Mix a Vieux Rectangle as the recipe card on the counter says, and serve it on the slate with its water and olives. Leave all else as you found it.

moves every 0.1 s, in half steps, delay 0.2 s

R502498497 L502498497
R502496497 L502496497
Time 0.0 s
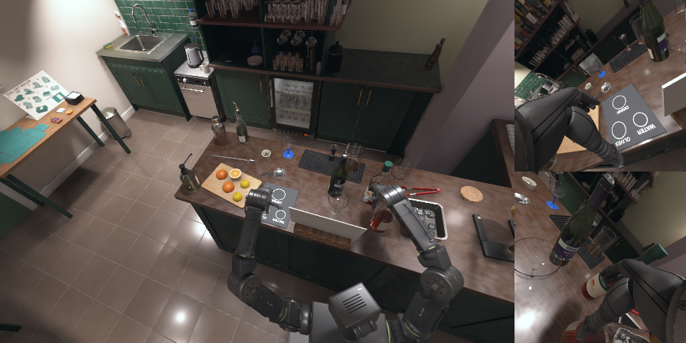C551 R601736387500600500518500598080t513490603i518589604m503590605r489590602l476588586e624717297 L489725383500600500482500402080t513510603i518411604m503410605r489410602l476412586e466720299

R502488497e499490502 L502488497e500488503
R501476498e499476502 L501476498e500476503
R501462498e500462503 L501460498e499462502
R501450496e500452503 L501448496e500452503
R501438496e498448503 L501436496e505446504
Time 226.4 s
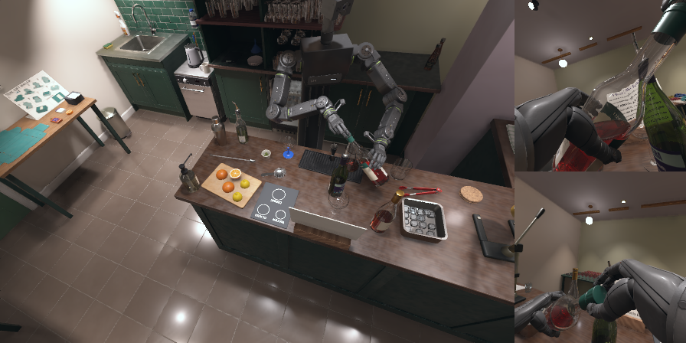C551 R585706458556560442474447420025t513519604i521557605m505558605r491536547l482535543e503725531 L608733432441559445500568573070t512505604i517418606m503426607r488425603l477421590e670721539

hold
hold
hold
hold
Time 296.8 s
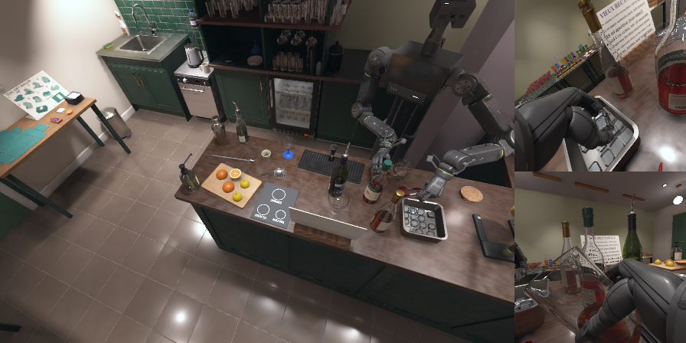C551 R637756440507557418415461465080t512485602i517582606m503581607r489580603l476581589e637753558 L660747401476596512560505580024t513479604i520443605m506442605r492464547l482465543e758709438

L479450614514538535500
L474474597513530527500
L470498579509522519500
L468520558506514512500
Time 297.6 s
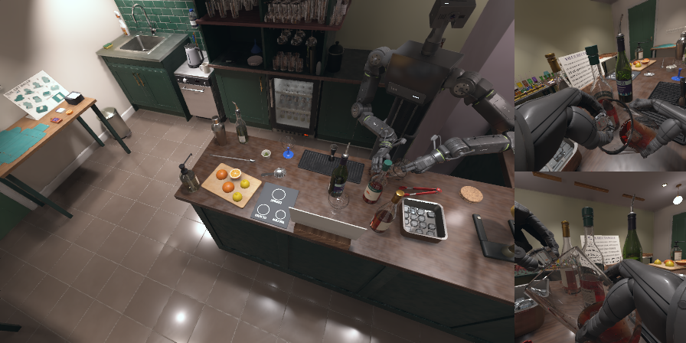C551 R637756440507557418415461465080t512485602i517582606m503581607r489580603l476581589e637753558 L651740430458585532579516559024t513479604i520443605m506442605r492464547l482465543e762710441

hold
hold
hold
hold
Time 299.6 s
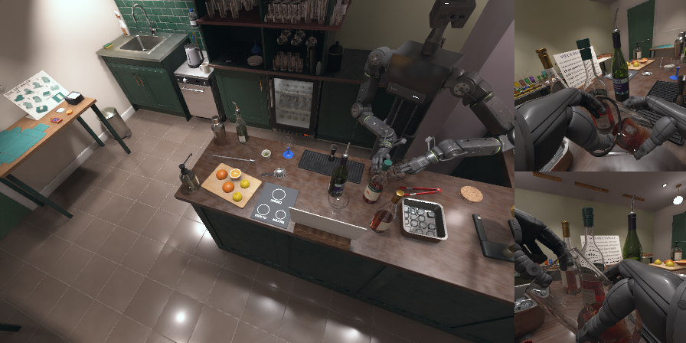C551 R637756440507557418415461465080t512486602i517581607m503580607r489580604l476581589e637753558 L649743432458585533579516559035t512484604i520436605m505436605r492466552l482467547e761713441

L534452470498496496500t500502500l500500501
L530462452497488488500r500500502l500500501
L519482432494480478500l501500501
L510510411491468469500r500500501
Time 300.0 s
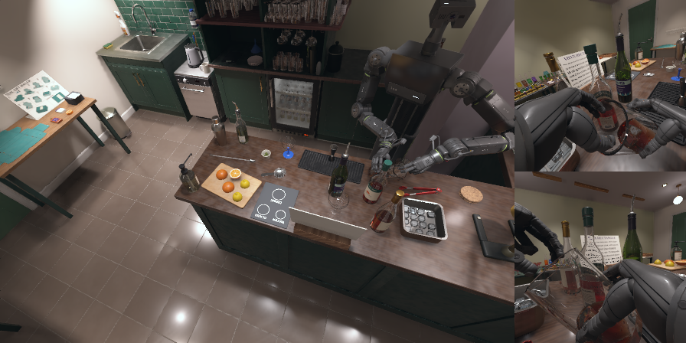C551 R637756440507557418415461465080t512486602i517581607m503580607r489580604l476581589e637753558 L653738428458585532578516561040t513487604i520435605m505434605r492466554l482467549e764704439

L503532394488456459500
L503550386484450454500l500500501
L504562389482446453500
L506566400480448453500
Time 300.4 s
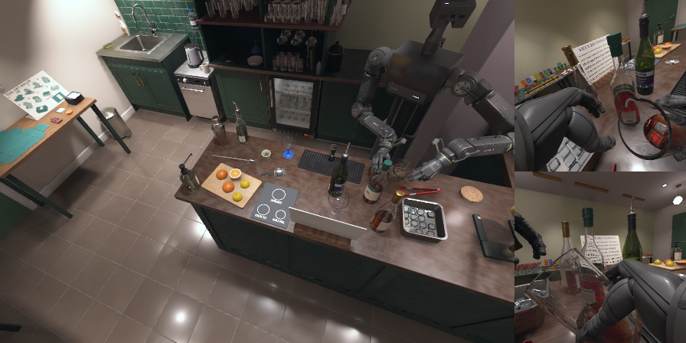C551 R637756440507557418415461465080t512486602i517581607m503580607r489580604l476581589e637753558 L655740412470593520567505574040t513487604i520435605m505434605r492466555l482467549e756710437

L505562415480452456500e415538485
L506548438481462464500e430518484
L505534459486472475500e451506486
L502518480491484486500
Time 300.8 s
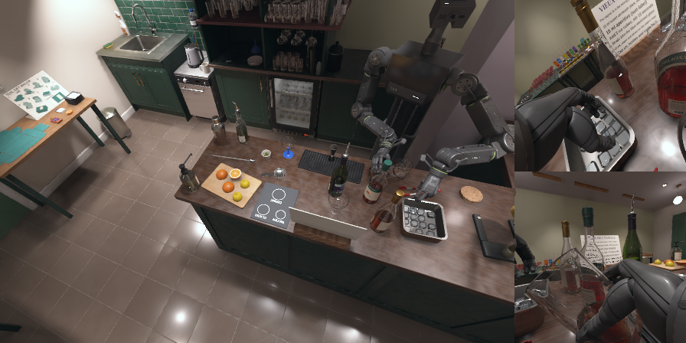C551 R637756440507557418415461465080t512486602i517581607m503580607r489580604l476581589e638753558 L657751394491599505544499590040t512487604i520435605m505434605r492466555l482467550e742716434

hold
hold
hold
L500498503498500499500
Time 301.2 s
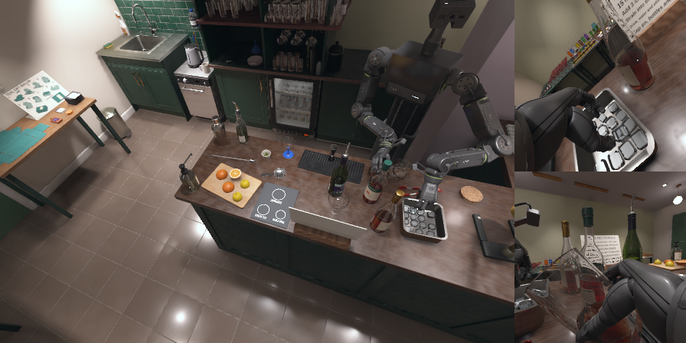C551 R637756440507557418415461465080t512486602i517581607m503580607r489580604l476581589e638753558 L657755389500600500535500593040t512487604i520435605m505434605r492466555l482467550e739717433

Rt502527504m500485499
hold
hold
hold
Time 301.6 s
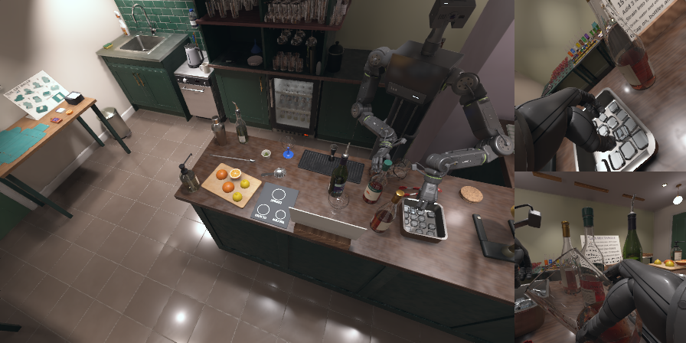C551 R637756440507557418415461465080t512486602i517581607m503580607r489579604l476581589e637753558 L657755389500600500535500594040t512487604i520435605m505434605r492466555l482467550e739717433

hold
hold
L501500506
L502512504
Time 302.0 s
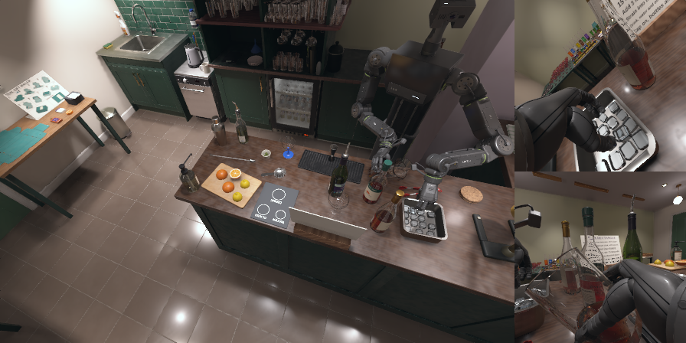C551 R637756440507557418415461465080t513486602i517581607m502580607r489579604l476581589e637753558 L657755389500600500535500594040t512487604i520435605m505434605r492466555l482467550e739717433

L502528504
Rt499527504 L502554504
L502572504
L502570504
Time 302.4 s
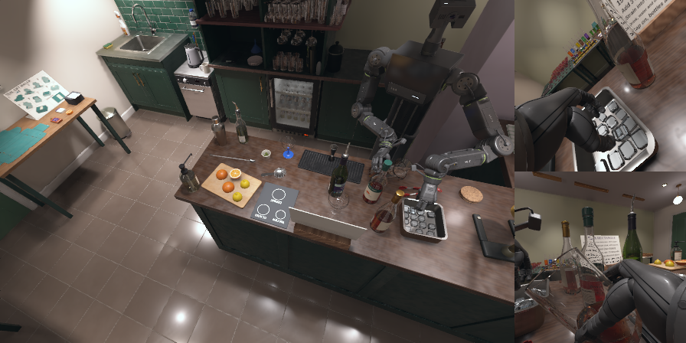C551 R637756440507557418415461465080t513486602i517581607m502580607r489579604l476581589e637753558 L658758389500600500535500594040t512487604i520435605m505434605r492466555l482467550e739718434

L502558504t500497500i500503500m500503500
L500544503t500495500i500505500m500505500
L500532503m500505500
L499520504t500496500i499505500m500505500
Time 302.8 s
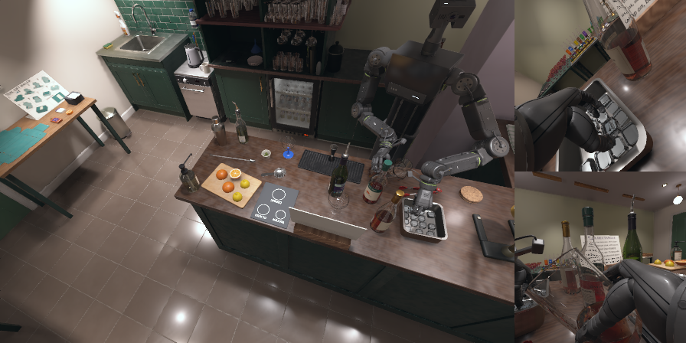C551 R637756440507557418415461465080t512486602i517581607m502580607r489579604l476581589e637753558 L658769389500600500535500594037t513486604i520436605m505436605r492466555l482467550e738722436

Lt500496500i500505500m500505500
Lt500496500i500505500m500505500
Lt500496500i500505500m500505500
Lt500499500i500501500m500501500
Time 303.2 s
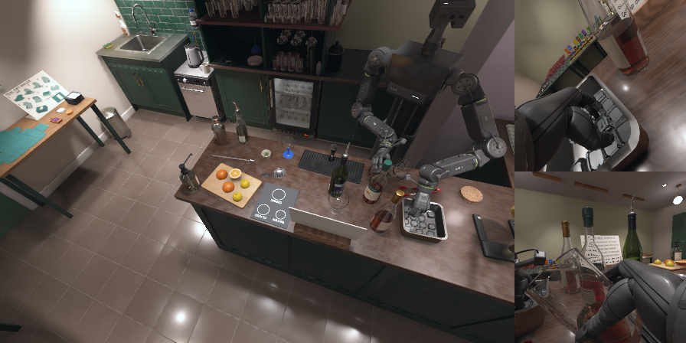C551 R637756440507557418415461465080t512486602i517581607m502580607r489579604l476581589e637753558 L658773389500600500535500593026t513481604i520442605m505442605r492466555l482467550e738723437

Lt500494499i499502499m500502499l500500499
Lt501489498i499504499m500504498r500500498l500500498
Lt501487497i499505499m500505498l501500498
Li499506499r500500498l501500498
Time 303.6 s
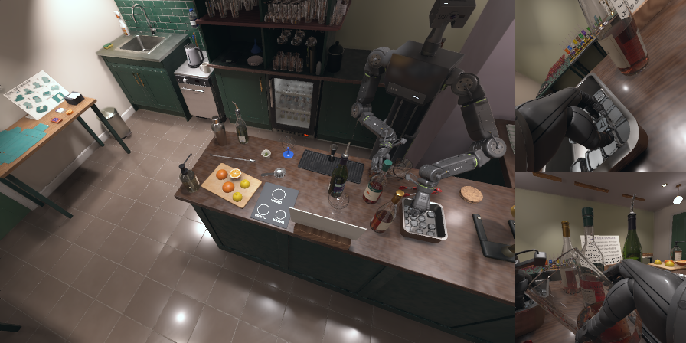C551 R637756440507557418415461465080t512486602i517581607m502580607r489579604l476581589e637753558 L658773389500600500535500593024t512481605i520443605m505443605r492466555l482467550e738723437

Lt501487497i499508498m500507498r500500498l501500498
Lr500500498
Lr500500498l500500498
hold
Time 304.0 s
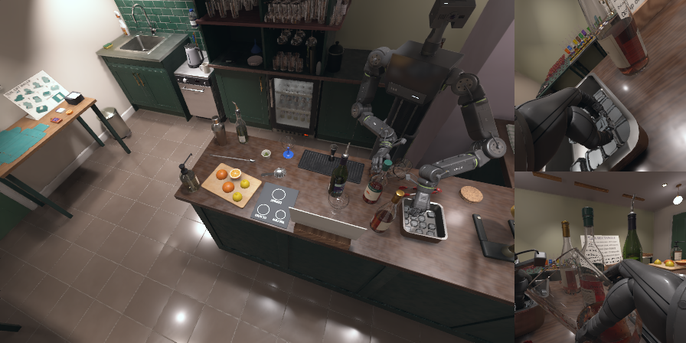C551 R637756440507557418415461465080t512486602i517581607m502580607r489579604l476581589e637753558 L658773389500600500535500594023t513479605i520444606m506444605r492466552l483467547e738723437

Li500507498r500500498l500500498
hold
L500494503
L500482503r500500498l500499498
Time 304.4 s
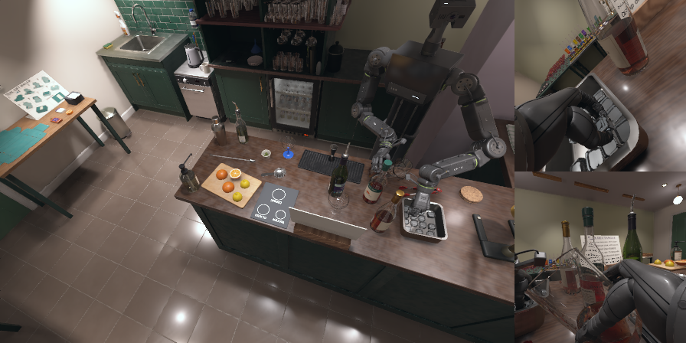C551 R637756440507557418415461465080t512486602i517581607m502580607r489579604l476581589e637753558 L658773389500600500535500594023t513480605i520444605m506444605r492466550l482467545e738723437

L502466504
L501444506
L500426510500502503500
L496412522504510508500r500499499l500499500e522464484
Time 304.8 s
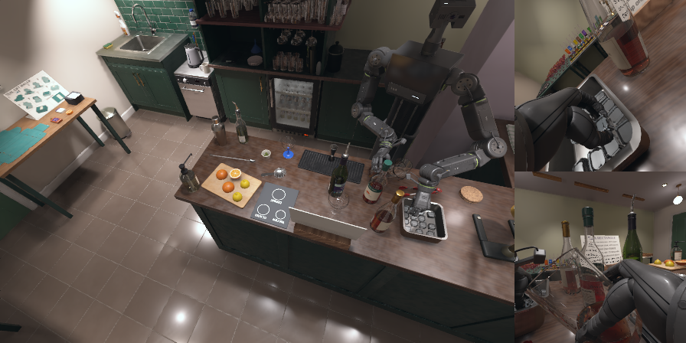C551 R637756440507557418415461465080t512486602i517581607m502580607r489579604l476581589e637753558 L658770389500600500535500594023t513480605i521444605m506444605r492466548l482466543e738722436

L493406540510522517500
L490404565516534529500
L489406583519544539500
L492410600523550544500r499499499
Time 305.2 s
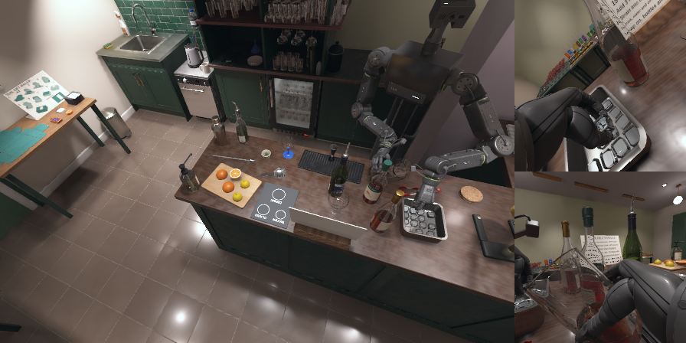C551 R637756440507557418415461465080t512486602i517581607m502580607r489579604l476581589e637753558 L657756393494600503542500591023t513480605i521444605m506444605r492465547l482465543e744715434

L493416609523552546500
L497428614523552546500
L498446612523548544500
L494472600519538536500
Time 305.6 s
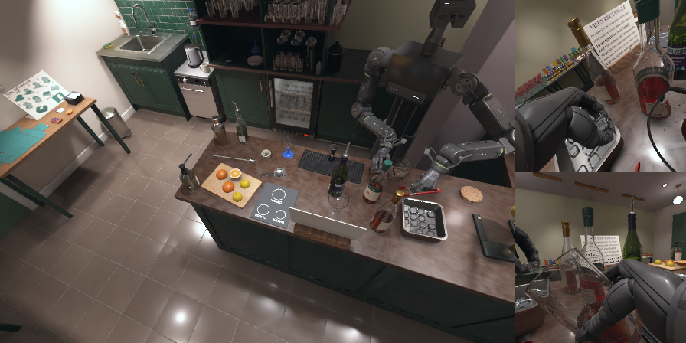C551 R637756440507557418415461465080t512486602i517581607m502580607r489579604l476581589e637753558 L655742409474595519565503576023t513480605i521444605m506444605r491464547l482465543e757705435

L489498583513528527500
L481522563508516516500
L476534547
L476534532
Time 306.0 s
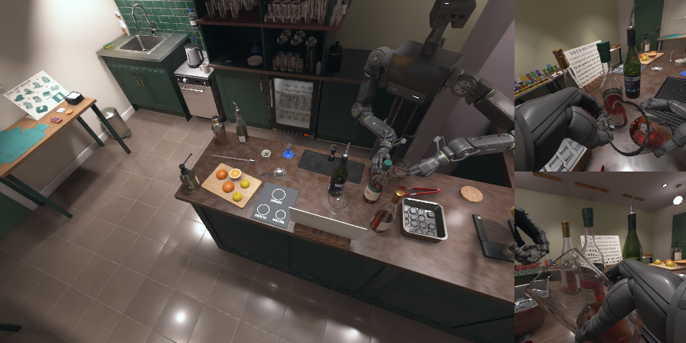C551 R637756440507557418415461465080t512486602i517581607m502580607r489579604l476581589e637753558 L653737425462586534579510561023t513480605i521444605m506444605r491464547l482465543e762702437

L482528524
hold
L497506510
hold
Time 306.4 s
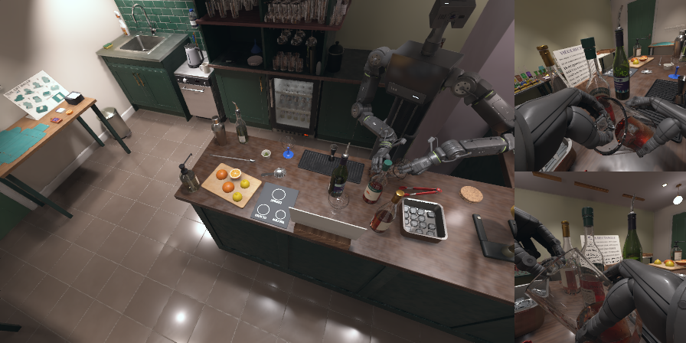C551 R637756440507557418415461465080t512486602i517581607m502580607r489579604l476581589e637753558 L650743430461585537580511559023t513480605i521444605m506444605r491464547l482465543e760708438

hold
Lt502487497m499507498r500499500
hold
hold
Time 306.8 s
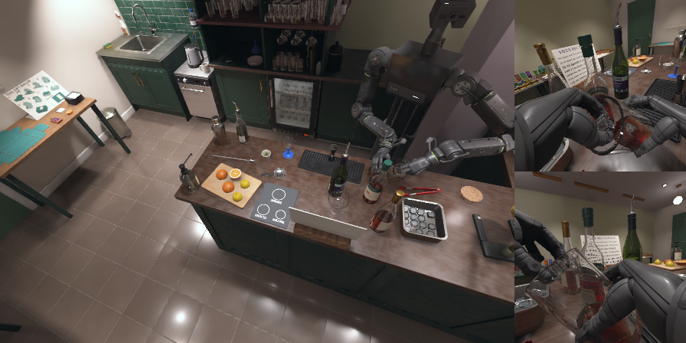C551 R637756440507557418415461465080t512486602i517581607m502580607r489579604l476581589e637753558 L650743431461585537580511559023t513480605i521444605m506444605r491464547l482465543e760708438

hold
hold
Lt501492498i499504499m500504498
L499498504t500499500i500501500m500501500
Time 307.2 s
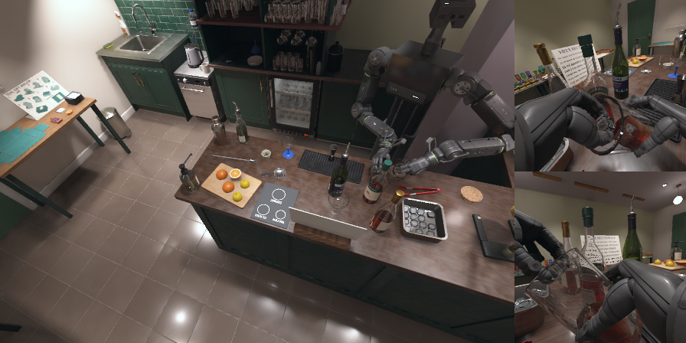C551 R637756440507557418415461465080t512486602i517581607m502580607r489579604l476581589e637753558 L649743431461585537580511559023t513480605i521444605m505444606r491464547l482465543e760708438

Lt500501500i500499500m500499500
Lt500501500i500498500m500498500
Lt500501500i500498500m500497500
Lt500502500i500497500m500497500
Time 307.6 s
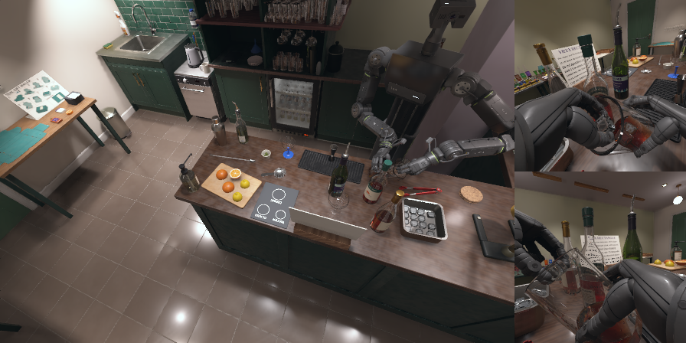C551 R637756440507557418415461465080t512486602i517581607m502580607r489579604l476581589e637753558 L649743431461585537580511559026t513482605i521443605m505443606r491464547l482465543e760709438

Lt500504500i500494500m500494500r500500501l500500501
Lt500503500r500502505l500502504
Lr500501503l500501503
Lt499500500i499499500m500499500r500502505l501502504
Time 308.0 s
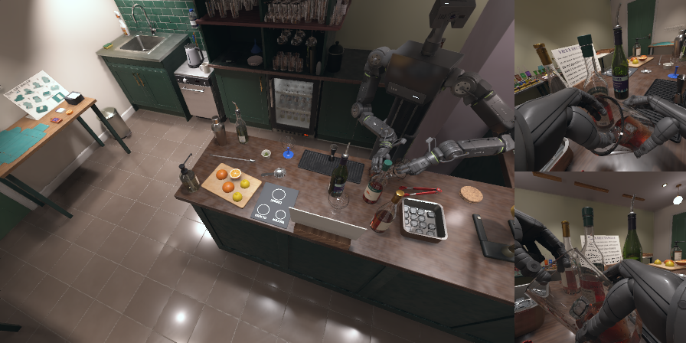C551 R637756440507557418415461465080t512486602i517581607m502580607r489579604l476581589e637753558 L649743431461585537580511559033t513484605i521439605m505438606r491464548l482465544e760709438

L503496502r500501504l501501503
L507490497r500501504l501501503
L513480492500502500500r500500502
L521466485r500500501l500500501
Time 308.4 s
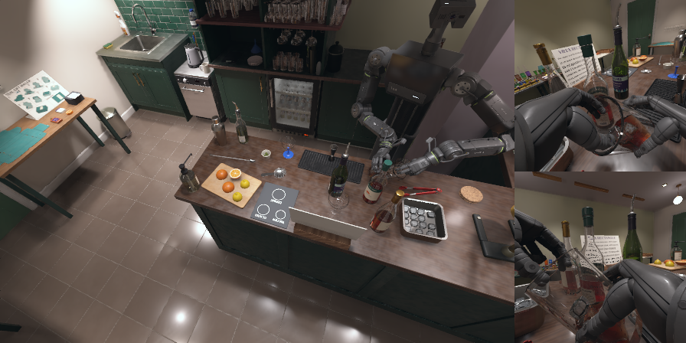C551 R637756440507557418415461465080t512486602i517581607m502580607r489579604l476581589e637753558 L650743431461585537580511559036t513485605i520437605m505436606r492466554l482467548e760708438

L524458480r500500501
L522462484
L517472490
hold
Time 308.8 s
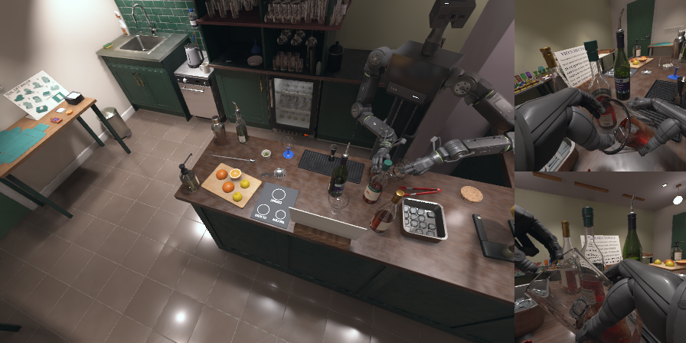C551 R637756440507557418415461465080t512486602i517581607m502580607r489579604l476581589e637753558 L653738427462585537580511559036t512485605i520437605m505436606r492466555l482467550e763701437

hold
L500496503
hold
hold
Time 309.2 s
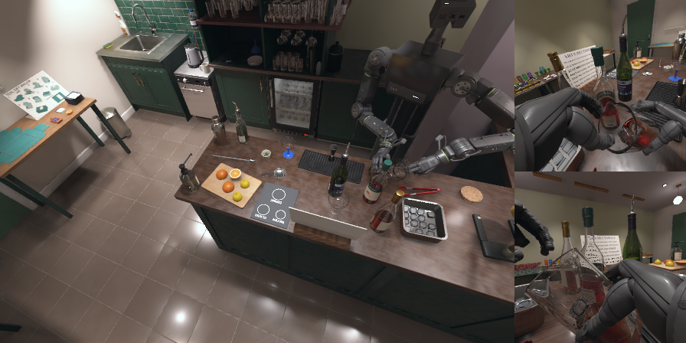C551 R637756440507557418415461465080t512486602i517581607m502580607r489579604l476581589e637753558 L654736426462585537580511559036t512485605i520437605m505436606r492466555l482467550e764698437

hold
hold
hold
hold
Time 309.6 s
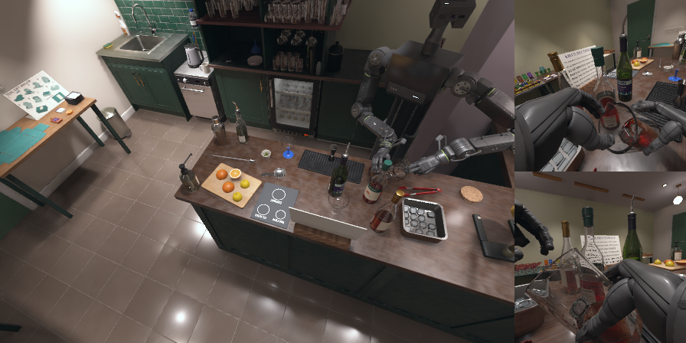C551 R637756440507557418415461465080t512486602i517581607m502580607r489579604l476581589e637753558 L654736426462585537580511559036t512485605i520437605m505436606r492466555l482467550e764698437

hold
hold
R498496506497498498500
R496498509493496493500
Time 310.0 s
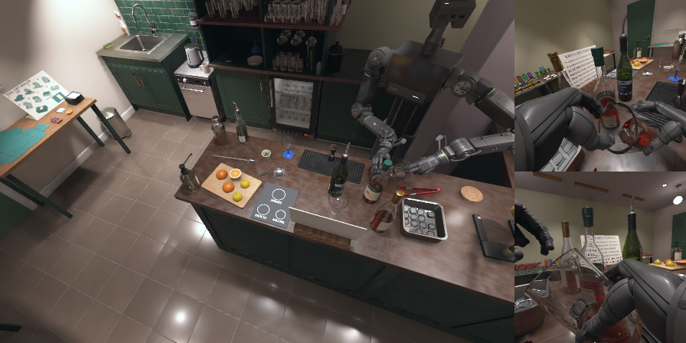C551 R637756440507557418415461465080t512486602i517581607m502580607r489579604l476581589e637753558 L654736426462585537580511559036t512485605i520437605m505436606r492466555l482467550e764698437

R489502515486494482500
R486506519478490472500
R480510525473486463500
R477512528467484457500
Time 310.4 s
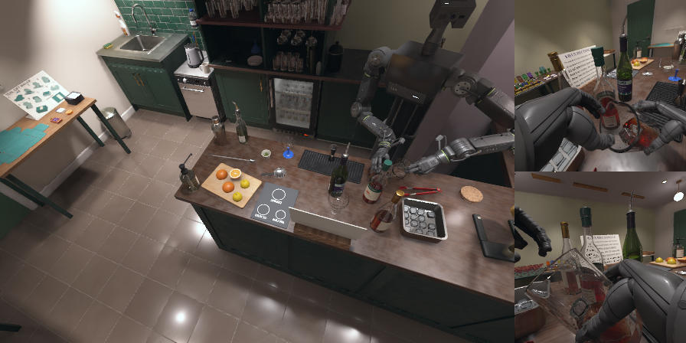C551 R636757441513552416414464465080t512486602i517581607m502580607r489579604l476581589e636754561 L654736426462585537580511559036t512485605i520437605m505436606r492466555l482467550e764698437

R474514528464484451500e507506545
R474514528464484451500
R477514525466484455500
R481514523469486460500
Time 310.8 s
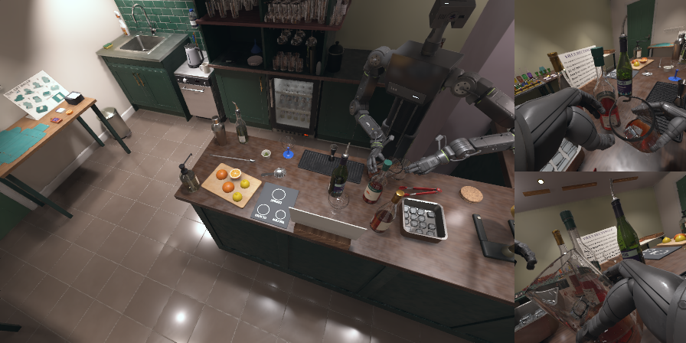C551 R633758445531530410410479462080t511486602i517581607m502580607r489580603l476581589e637755569 L654736426462585537580511559036t512485605i520437605m505436606r492466555l482467550e764698437

R486518519478490469500
R491524516485494479500
R497526510491496489500
R500524507
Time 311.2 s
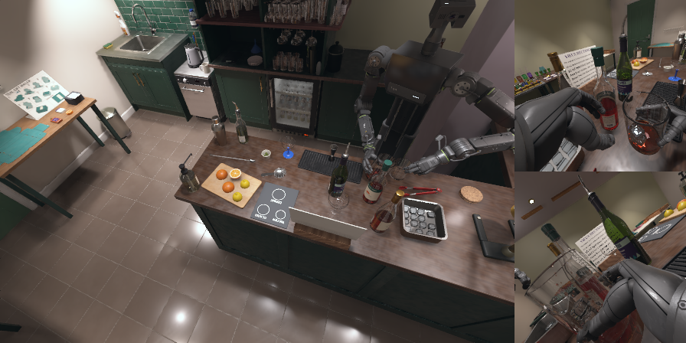C551 R630761448542507410410492457080t510486602i517581607m502581607r489580603l476581589e648756570 L654736426462585537580511559036t512485605i520437605m505436606r492466555l482467550e764698437

R500516503
R500506503
Rt503527504i500486502m502485499r500491501
hold
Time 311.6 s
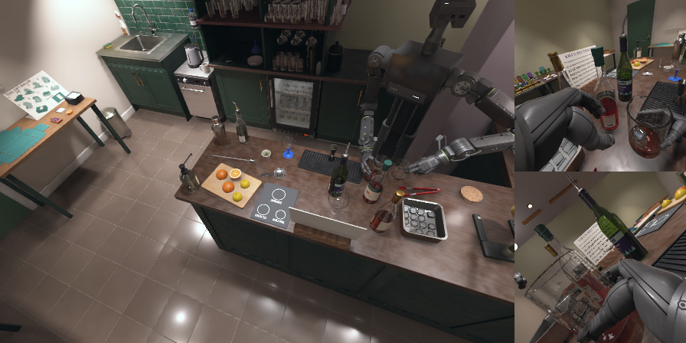C551 R630765448544503410410494456080t510486602i517581607m502581607r489580603l476581589e654755568 L654736426462585537580511559036t512485605i520437605m505436606r492466555l482467550e764698437

hold
hold
hold
R500500503
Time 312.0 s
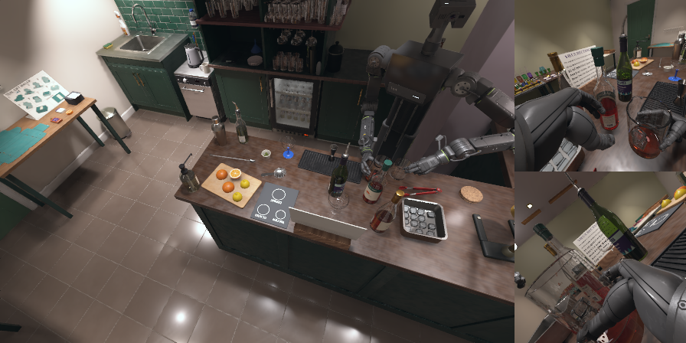C551 R630765448543503410410494456080t510486602i517581607m503581607r488580604l476581589e654755568 L654736426462585537580511559036t512485605i520437605m505436606r492466555l482467550e764698437

R500502503
R502506504
R502508504e501500496
R502510504
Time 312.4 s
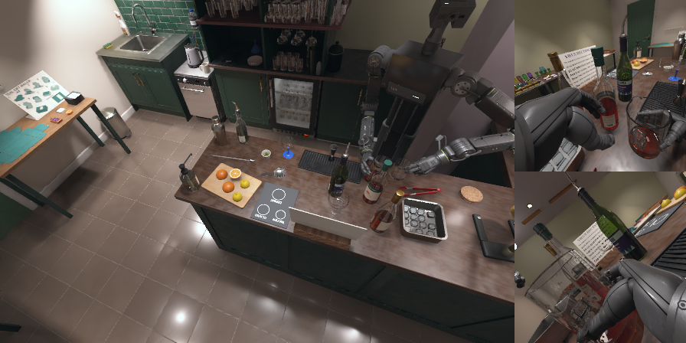C551 R630766448543503410410494456080t511486602i517581607m503581607r488580604l476581589e654755568 L654736426462585537580511559036t512485605i520437605m505436606r492466555l482467550e764698437

R499512504
R500512503
R500496503t500527504r501493500
hold
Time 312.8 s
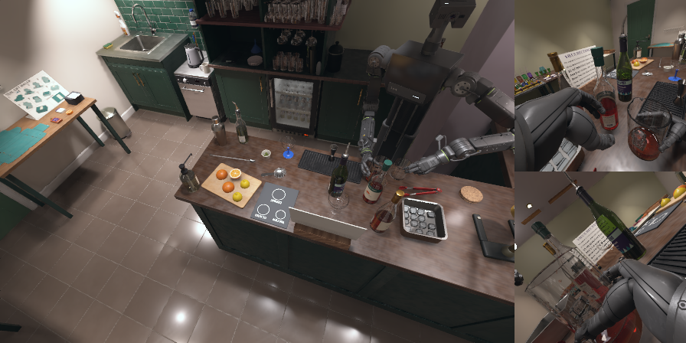C551 R630767448543503410410494456080t515486602i517582606m503580607r489579604l476581589e655755567 L654736426462585537580511559036t512485605i520437605m505436606r492466555l482467550e764698437

hold
Rt498527504
hold
hold
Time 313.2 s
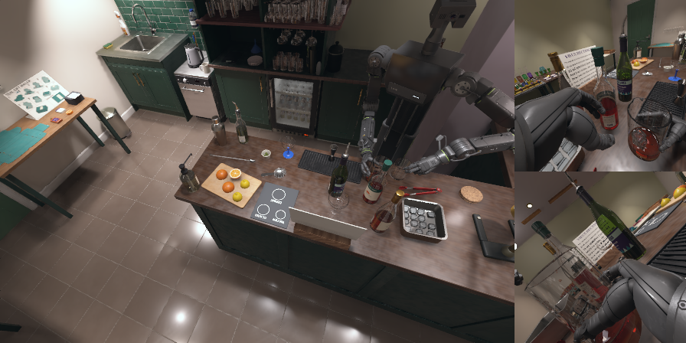C551 R630767448543503410410494456080t514486602i517582606m503580607r489579604l476581589e654755567 L654736426462585537580511559036t512485605i520437605m505436606r492466555l482467550e764699437

Ri500486502m501486499
R500500503t498513503i500494501m500493500r500496500
R500500503t501500500i499500500m500500501r500500501
Rt500499500i500501500m500501500r500501500l500501500
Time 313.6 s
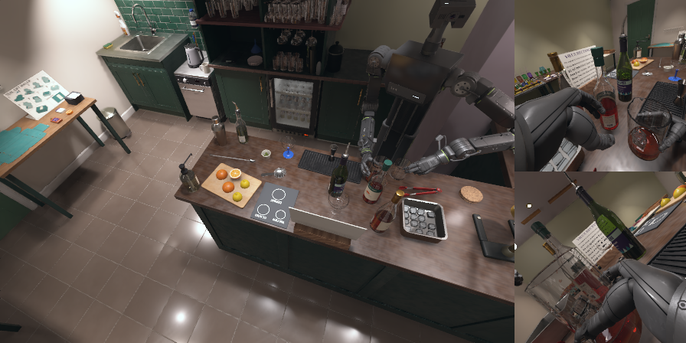C551 R630767449543503410410494457080t513486602i517582606m503581607r489580604l476581589e654755567 L654736426462585537580511559036t512485605i520437605m505436606r492466555l482467550e764698437

Rt500498499i500501500m500501500r500501500l500502499
Rt500499500i500501500m500501500r500502500l500503499
Rt500498499i500502499m500503500r500503500l500503498
Rt499495497i501511494m501511496r500512496l500508496
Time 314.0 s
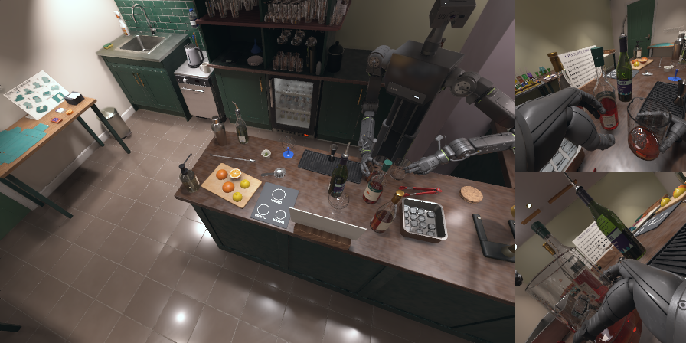C551 R630767448543503410410494457080t514483601i517584606m503583607r489581604l476582589e654755567 L654736426462585537580511559036t512485605i520437605m505436606r492466555l482467550e764698437

Rt498493495i501520488m501515493r501513495l501510493
Rt499496497i501516489m501513493r501513494l500512491
Rt500500499i500507496r501509496
Ri500499501m500503498r500505497
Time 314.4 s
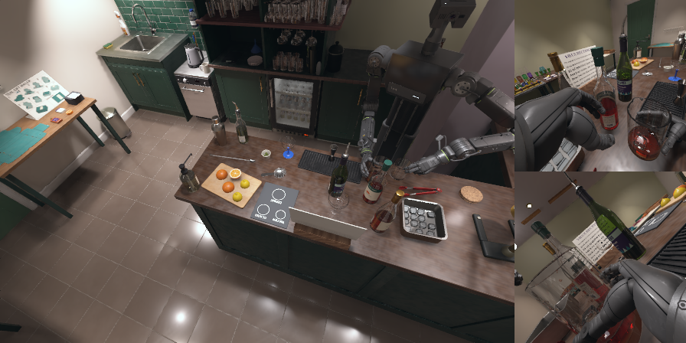C551 R630767448543503410410494456080t513477597i518598599m503595602r489593600l477591583e654755567 L654736426462585537580511559036t512485605i520437605m505436606r492466555l482467550e764698437

Ri500497503l500501499
hold
hold
R502498501503500500500
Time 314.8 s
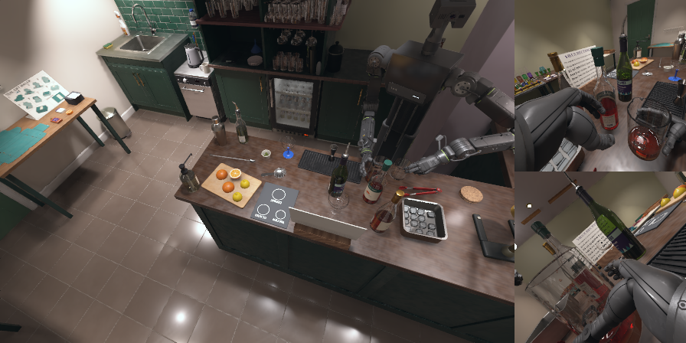C551 R630767448543503410410494456080t513479597i518600598m504600599r490600596l476597578e654755567 L654736426462585537580511559036t512485605i520437605m505436606r492466555l482467550e764698437

R506498499507500500500
R508498496512500501500
R511498495515500503500
R512496494518500503500t500501500
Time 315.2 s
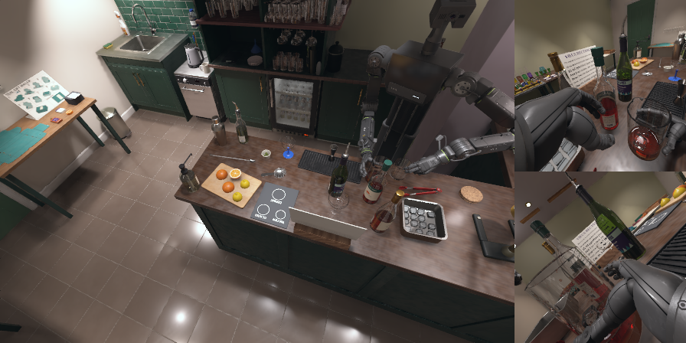C551 R631767448543505410410495456080t513479597i518599598m504600599r489600596l476597578e652756568 L654736426462585537580511559036t512485605i520437605m505436606r492466555l482467550e764698437

R512498494518500503500i500499500
R512498494518500503500t500505503i500495503m500495503r500495503l500496504
R511500495515500503500
R507500497510500503500m500495503l500496504
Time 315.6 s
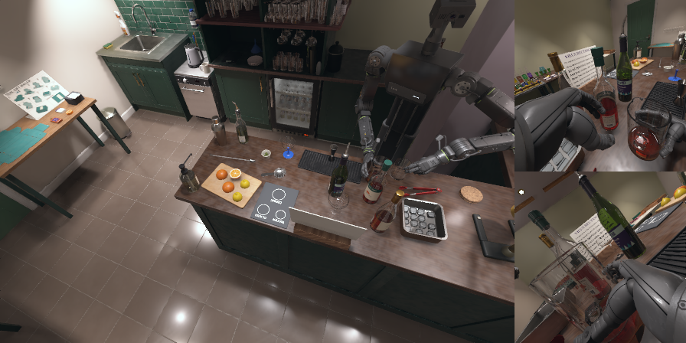C551 R632767446543515411410498456080t513480597i518599598m504600599r489600596l476597578e641755569 L654736426462585537580511559036t512485605i520437605m505436606r492466555l482467550e764698437

R504500501506500502500i500495503m500495503r500496503l500496503
Rt500499500i500501500m500495503r500496503l500493505
Rt500496498m500495502r500495503l500493504
Rm500495501r500494501
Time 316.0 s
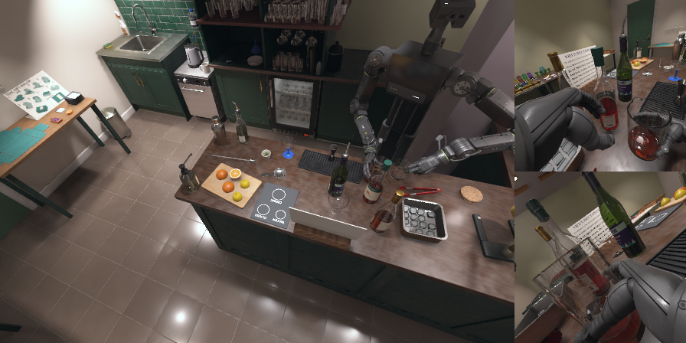C551 R633768446542521412410500457080t513484600i518595601m504593604r490594600l476592583e637755569 L654736426462585537580511559036t512485605i520437605m505436606r492466555l482467550e764698437

Rt500499499i500497501m499500500r500495501
Rt500521506i500487504m500495501
Rt500538506i499479505m500490501r500495501
Rt501548502i499475505m500486501r500492502
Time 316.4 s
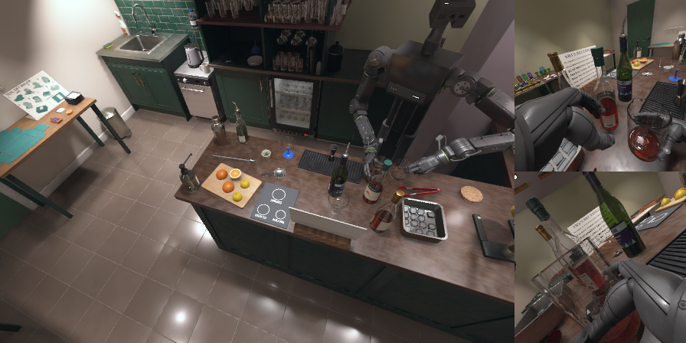C551 R633768446542521412410500457080t513481599i518595601m503590605r490589602l476586587e636755569 L654736426462585537580511559036t512485605i520437605m505436606r492466555l482467550e764698437

Rt502542501m500485501r500490502
Rt502541500i500477504m500484501
hold
Rm500485501
